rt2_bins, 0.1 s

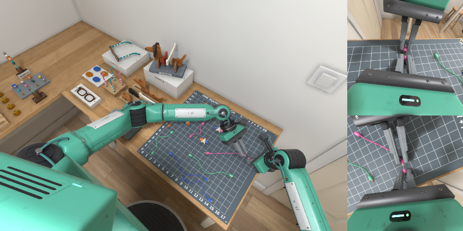R 613 -191 828, 10 41 -91, 97 -25 0, 11. L 622 -145 830, -21 -79 -57, -97 25 1, 9. Base. Camera 183 -135 1637, 41 37 -83, 63 -77 -3

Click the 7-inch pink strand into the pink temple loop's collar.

0 128 128 128 128 128 128 255 128 127 128 128 128 128 255 128 128 128
